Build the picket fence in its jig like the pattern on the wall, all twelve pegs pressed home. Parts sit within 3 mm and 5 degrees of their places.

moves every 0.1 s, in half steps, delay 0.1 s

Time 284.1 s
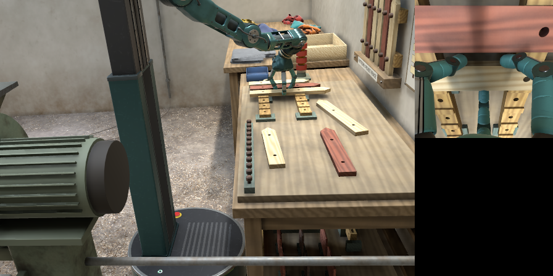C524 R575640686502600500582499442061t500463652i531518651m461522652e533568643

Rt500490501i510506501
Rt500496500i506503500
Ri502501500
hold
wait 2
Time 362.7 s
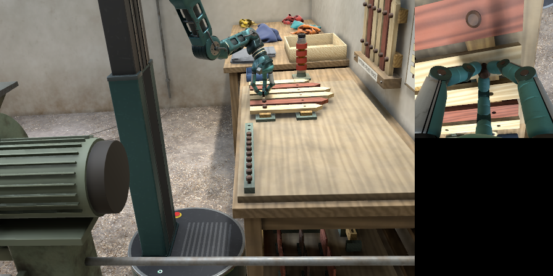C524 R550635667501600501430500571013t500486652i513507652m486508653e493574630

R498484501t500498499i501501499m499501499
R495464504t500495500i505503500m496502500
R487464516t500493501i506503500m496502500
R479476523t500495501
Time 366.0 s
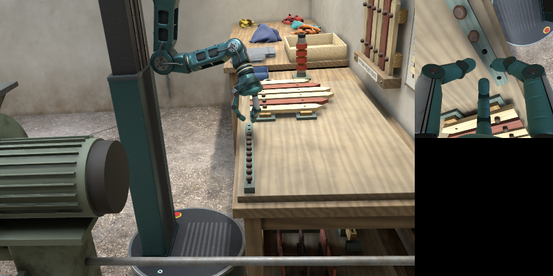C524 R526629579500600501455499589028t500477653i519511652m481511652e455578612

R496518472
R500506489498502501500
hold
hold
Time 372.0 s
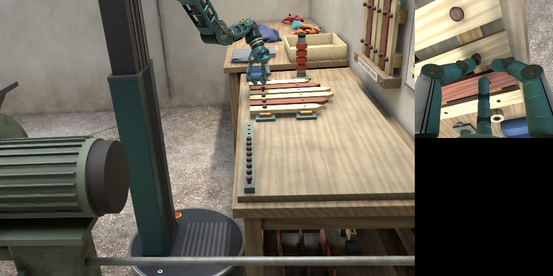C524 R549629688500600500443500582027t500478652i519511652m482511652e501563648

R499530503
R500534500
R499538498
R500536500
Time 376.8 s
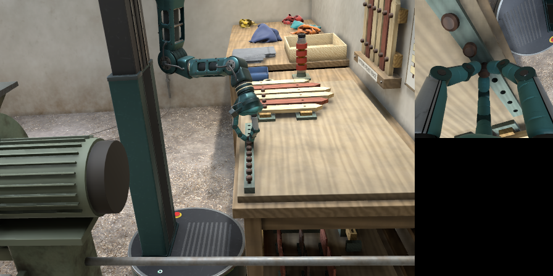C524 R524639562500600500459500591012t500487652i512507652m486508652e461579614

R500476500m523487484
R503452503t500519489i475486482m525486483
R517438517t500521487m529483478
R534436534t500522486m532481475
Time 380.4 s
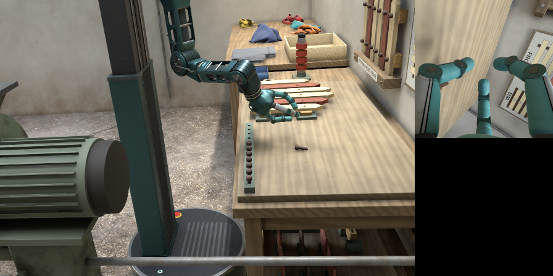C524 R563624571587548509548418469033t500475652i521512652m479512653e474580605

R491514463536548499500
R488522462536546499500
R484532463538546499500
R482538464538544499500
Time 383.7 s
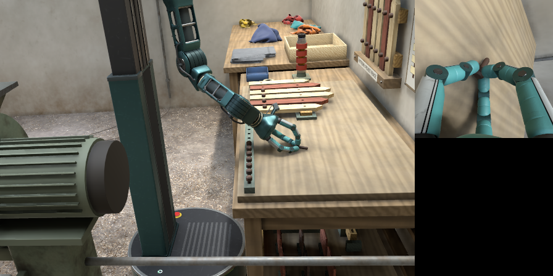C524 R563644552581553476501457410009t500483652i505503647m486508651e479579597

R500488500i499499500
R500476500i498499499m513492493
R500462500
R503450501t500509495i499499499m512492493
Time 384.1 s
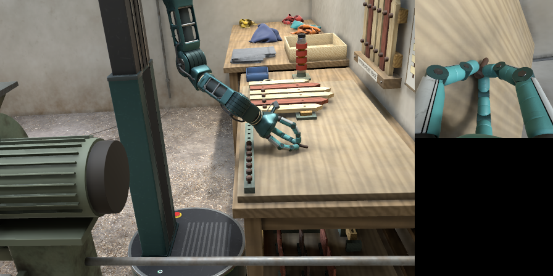C524 R563642552581553476501457410010t500483652i506503648m486508652e479579598

R512454504510506505500m511492494
R524462508521512509500t500509496i500499500m511492494
R538462516530518517500i499499499m512492493
R545460524538522522500t500511495i498498498m513491492
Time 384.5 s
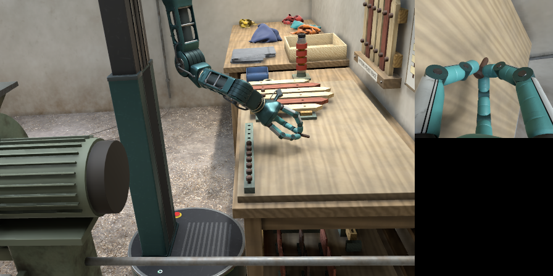C524 R565632553578558476498464407010t500483652i506503648m486508652e478579599

R546470536541524525500t500513494i496497497m515490491
R545484547542526527500t500514493i494496496m516488490
R542490557543526529500t500515493i494496496m517488489
R541490564543524531500m517488489
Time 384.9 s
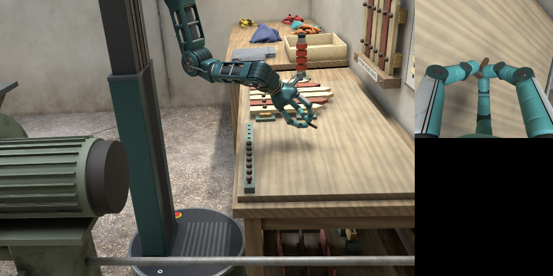C524 R575627560562577483485490402009t500483652i505503647m486508652e486578595

R537488572542524533500m517488489
R533490577540522534500m517487489
R529492585539522537500m517487489
R525494591537522537500m517487489
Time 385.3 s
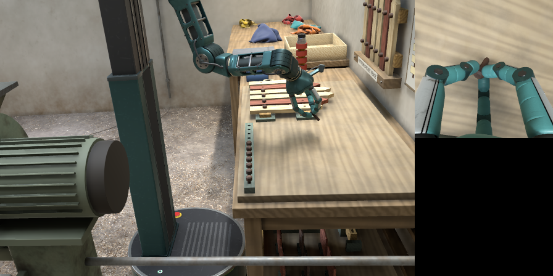C524 R582625576539592500467514407009t500483652i505503647m486508652e497575593

R521494597535520538500i495496497m517487489
R517496598535518538500i495496497m517487489
R515498597533518537500i495496497m517487489
R510502596529518538500i495496497m516487489
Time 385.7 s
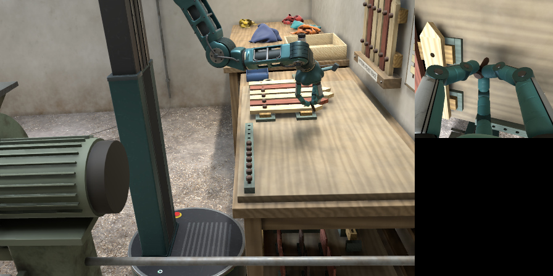C524 R586624597513597522448525418009t500483652i505503647m486508652e508571594

R508510595527516537500m516487489
R506514592526514535500t499514493i495497497m516487490
R503512576521512528500t499514493i496497497m515487490
R501506555514508520500i496497497m515487490
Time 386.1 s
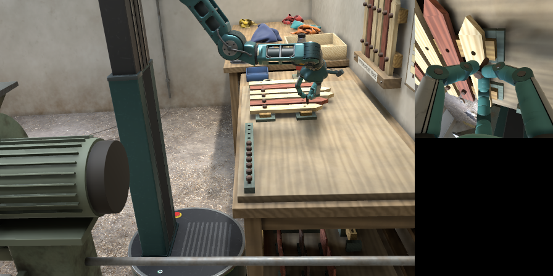C524 R587625618490591541432523431009t500483652i505503647m486508652e517566597

R500502530506504511500t499511494i499498499m512488492
R499500509t499510495i502500501m510490493
Rt499510495i501500501m510489493
Rt499511495i500499500m511489493
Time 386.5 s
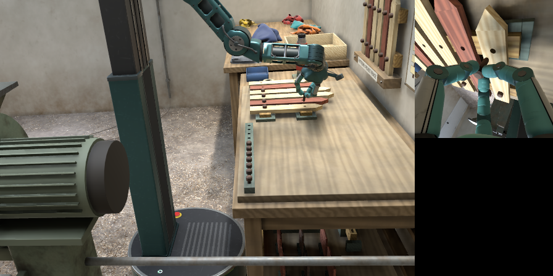C524 R587626626482587546427520435010t500483652i506503647m486508652e521564599

Rt499511495i499499499m511489493
R501506497492500495500t499511495i498498499m512489493
R500510496483500489500i498498499m512488492
R500514500485500488500t499512494i498498499m512488492
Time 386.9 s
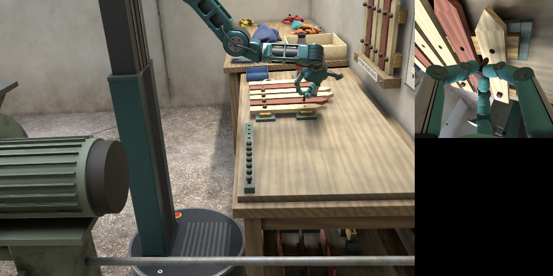C524 R587627626484588544427520434010t500483652i506503648m486508652e520565599

R499514503488500492500t499512494i498498499m513488492
R497514503494500496500t499512494m513487492
R500514500t499512494m513487491
R500516500t499512494m513487491
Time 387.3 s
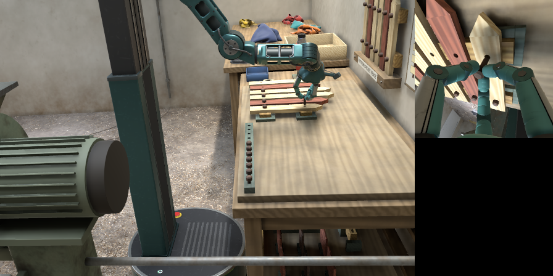C524 R587630626490593536429519432010t500483652i506503648m486508652e516567601

R502516499t499512494m512487491
R500514500t499512494i499498499m512488492
R500512500t499512494i499498499m512488492
R500510500t499512494i498498499m512487492
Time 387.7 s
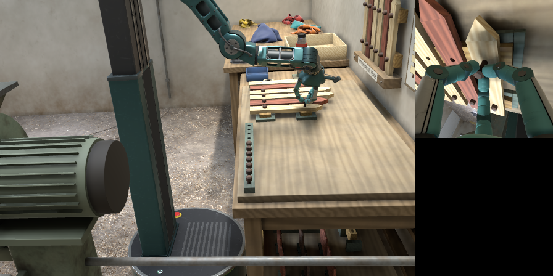C524 R587633626490592537429519433010t500483652i506503648m486508652e517567601

R500508500t499513494i497498498m513487491
R500506500t499514493i496497497m515485490
Rt499515492i494496496m516485489
Rt499515492i495496496m516485489
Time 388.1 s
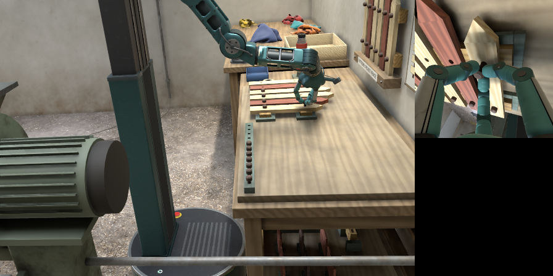C524 R587634626490592537429519433009t500483652i505503647m486508652e517567601

Rt499515493i495496497m515485489
Rt499511495i497497498m512489493
Rt500504498i499499499m504496498
R500500500t500499500i501500500m499500500
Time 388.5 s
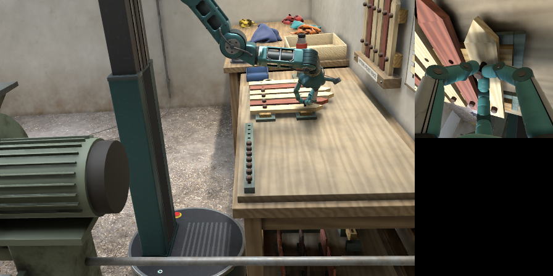C524 R587634626490592537429519433009t500483652i505503647m486508652e517567601

R500498500t500499500i501501500
R500496500t500499500i502501500m499501500
R500494500t500498499i502501500m499501499
R500492500t500494500i508504502m495503500
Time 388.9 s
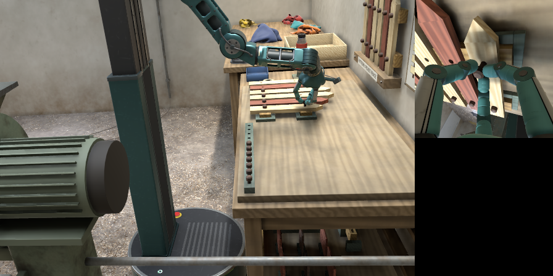C524 R587634626490592537429519433014t500481652i507504647m484509653e517567601

R500484500t500494500i510506503m494504499
R498476501t500496501i511506504m495503500
R500464500i508505503m498501500
R500462500498500501500t500502500i504502502m502499500
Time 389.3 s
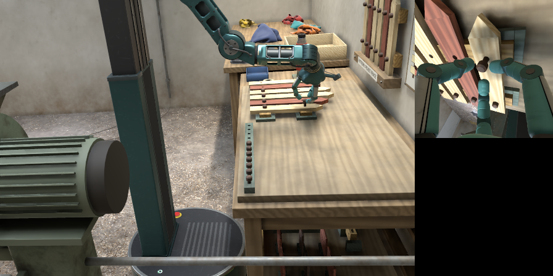C524 R587630626490593537429519433030t500475652i517510651m478512652e516567601

R503476503487500499500i499499500
R507496506475500496500t500506498i491495497m508495497
R512506508463500492500t500501500i499499500m501499500
R516508509458500490500t500506498i494497497m507496497
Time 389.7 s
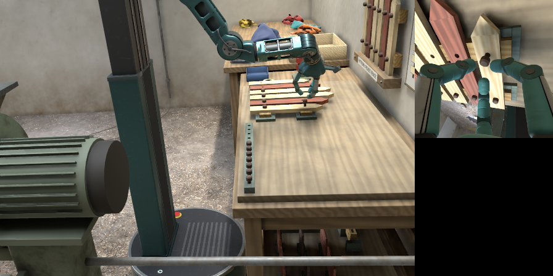C524 R588626626492597525429512431022t500479651i515509651m483510651e515568603

R517506506464500488500t500498501i505503502m497502502
R514504503474500488500t500498501
R507502502487500494500
hold
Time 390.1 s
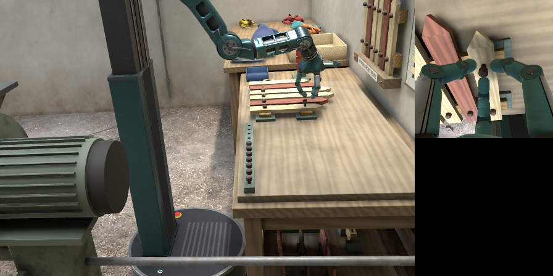C524 R592627627500600501429501429026t500478652i518510652m482511652e513569609

hold
hold
R498514501
R499528503500502500500
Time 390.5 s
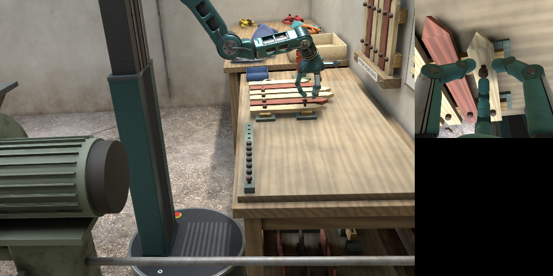C524 R592628627500600501429500429028t500478652i519511652m481511653e513569610

R499536503
R500536500
R498540501
R498540501
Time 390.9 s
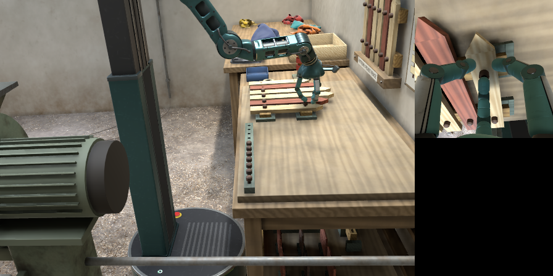C524 R592633627500600501429501430026t500478652i519511652m483510650e514569610

R500530500m496502503
Rm495503505
Rm493504507
R504526499497500499500
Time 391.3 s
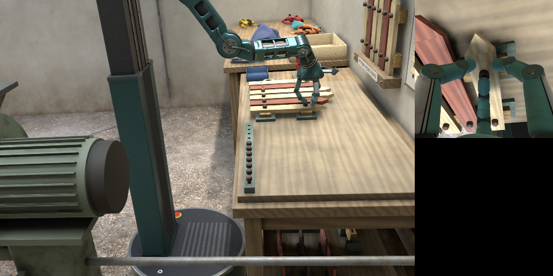C524 R591635627500600501429501430025t500478652i519511652m484509648e515568610

Rm492505508
Rm492505508
R500524500m491505508
R500508500m490506508
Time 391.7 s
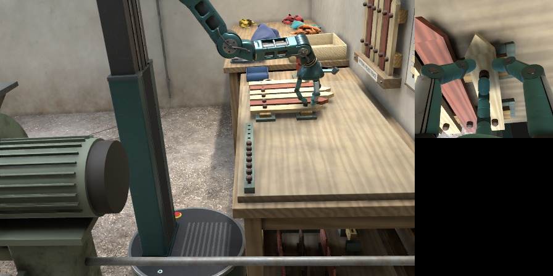C524 R591634627500600501428501430026t500478652i519511652m483510650e515568610

R496490495m490506508
R475478473500508500500m490506506
R448472447500518500500
R424476422499526498500m503498497
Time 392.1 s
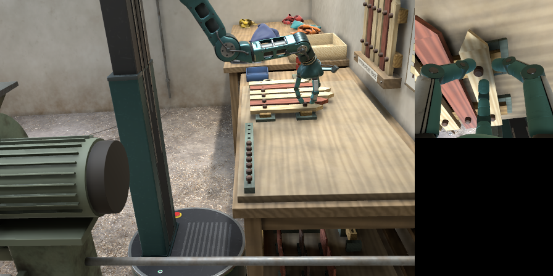C524 R589631623500600500426500433033t500478652i519511652m474515658e511571609

R409488406499532498500m507496495
R406496401500534500500
R408500402499534503500
R410502401499534503500
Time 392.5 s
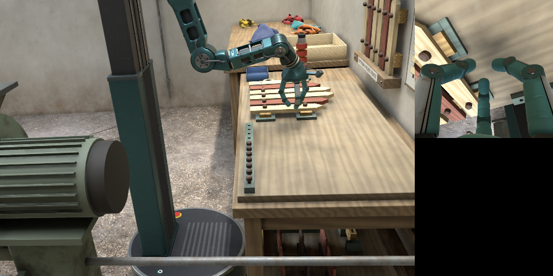C524 R569628603501600501412501452028t500478652i519511652m480512653e491578605

R407502400499534503500
R407500398498534501500
R405502399498534501500
R407502400498534501500
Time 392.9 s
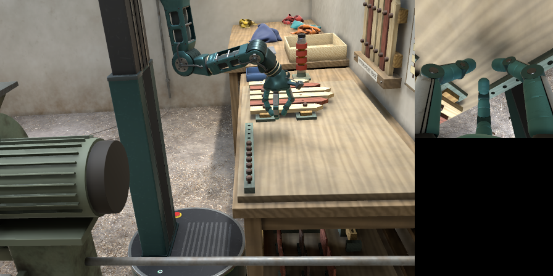C524 R550628582501600500403501476028t500478652i519511652m480511653e475580606

R409504399499534503500
R413506402499532503500
R418512411499530503500
R438520431498522501500
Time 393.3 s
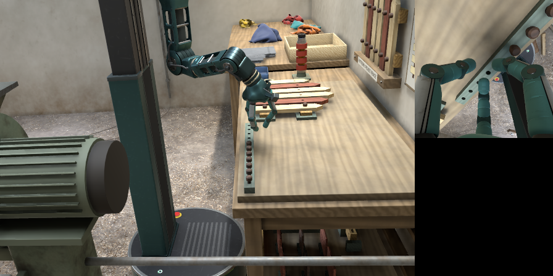C524 R531629561501600501400501500028t500478652i519511652m480511653e469580610

R460526455498514501500
R481518477
hold
hold
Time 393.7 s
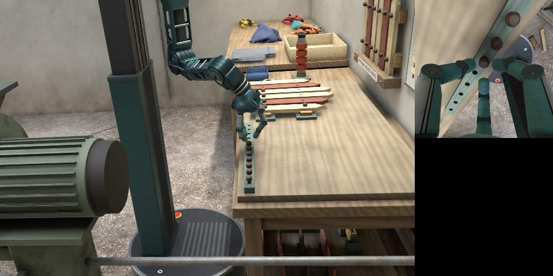C524 R523633553501600500400501509028t500478652i519511652m480511653e470580610

hold
R499516498
R501532497501502502500
R501530497
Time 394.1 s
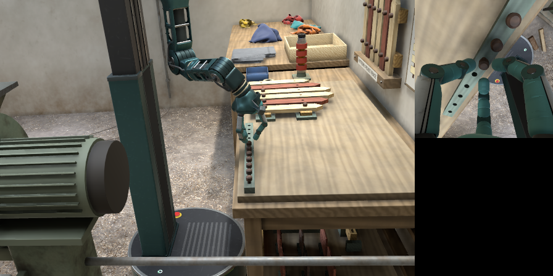C524 R523635553500600500400500509028t500478652i519511652m480511653e470580610

R502520499t500502500i498499500m504498499
Rt500508500i493496500m505497499
Rt500510500i494497500
R498500501t500504500m504498500
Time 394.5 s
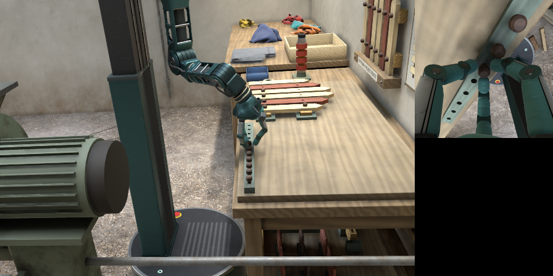C524 R523639552499600500400499510020t500483652i516509653m484509652e470580609

Rt500503500i496498500m504498500
R500500500t500506497i491495496m508495496
Rt500519489i477486484m522487484
Rt500528481i466480470m534481471
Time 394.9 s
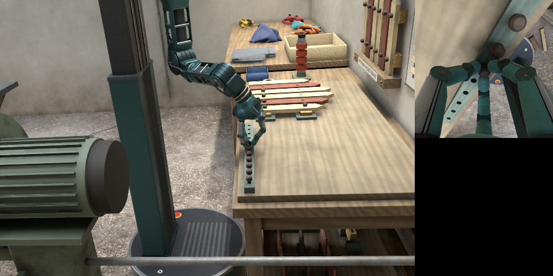C524 R523639553499600500400499510013t500486652i513508653m486508652e470580610

R500496500i467481472m532481473
R500476500t500527482i466480470m534480471
R505454502500498500500t500528481i464479468m536479468
R530440512500492500500t500528480i464479466m536479467
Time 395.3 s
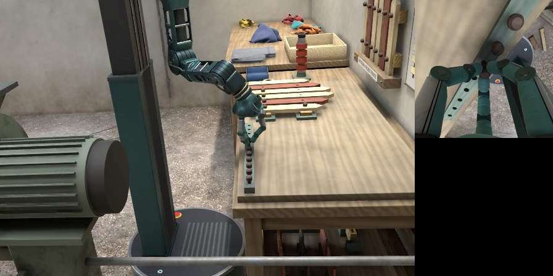C524 R523635553500600500400500510010t500488651i512507651m487508651e470580610

R560436523501484502500
R587440534503478501500
R605444542503476501500
R614450549502476499500
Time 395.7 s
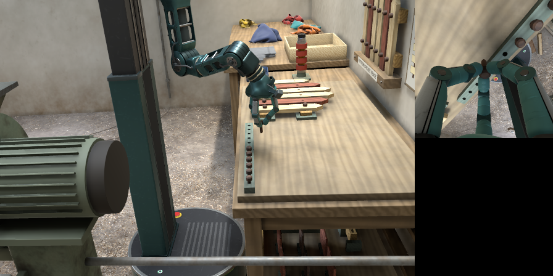C524 R538622558499600501400499497010t500489650i512507651m487508651e474580604

R615458556502476499500
R613464563501474497500
R611466568501474497500
R604468574501476497500
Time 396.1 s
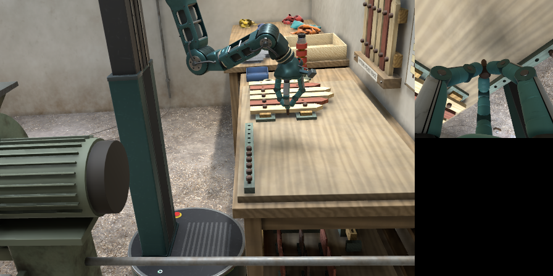C524 R562613571499600500402499478010t500489650i512507651m487508651e489578597

R600468580500476500500
R594468587500478500500t500528481m537479466
R590468593501478497500
R581468598501478497500
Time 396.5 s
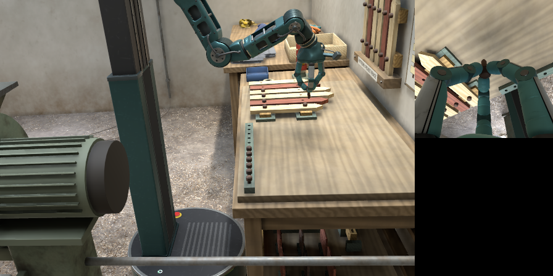C524 R583606589498600500408498462010t500489650i512507651m487508651e506572597

R575466604499478498500
R566464610499480498500
R559464613501480497500
R549464616502480499500
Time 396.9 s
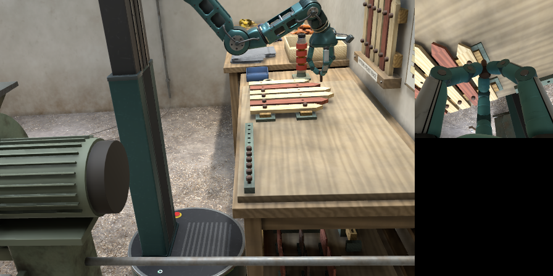C524 R599599612499600499415499447010t500489650i512507651m487508651e521565604

R543462621502482499500
R533462624502482499500
R523462624500482500500
R514462625500484500500
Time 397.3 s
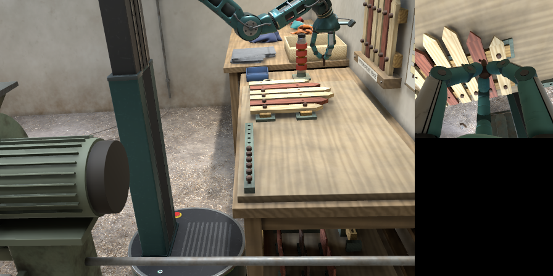C524 R607591639499600500423499436010t500489650i512507651m487508651e531555616

R507460628501486497500
R498462627501486497500
R492460627500486500500i463480466m537479465
R483460626500488500500i463480466
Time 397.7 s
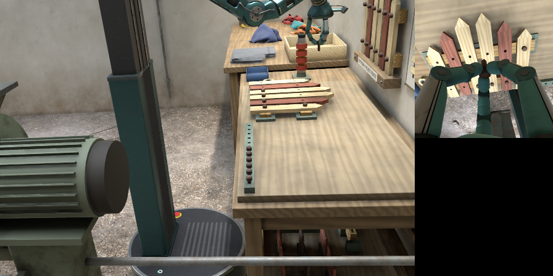C524 R608583666499600499431499428010t500489650i512507651m487508651e536546630

R475458622502488499500i463480466
R468458621502490499500i463480466
R463458618500490500500t500527481i463480466
R461458613500490500500t500527482i463481466
